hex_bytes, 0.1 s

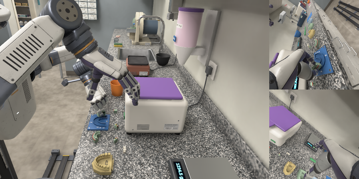R -48 244 424, 0 100 0, 100 0 6, 96, tips 15 -12 123, 21 106 124, 4 106 125, -13 107 122, -28 104 102. L -133 488 704, 34 94 8, -34 4 94, 4, tips 15 -34 124, 16 -61 125, 7 -45 63, -10 -43 56, -22 -42 51. Camera 529, 2 46 89, 100 -5 0

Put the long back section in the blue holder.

7FF8008008008008000008008008008008008008008008008008008008008008007FD7FB80280A800803FFF800800800800800800800800800800800800800800800
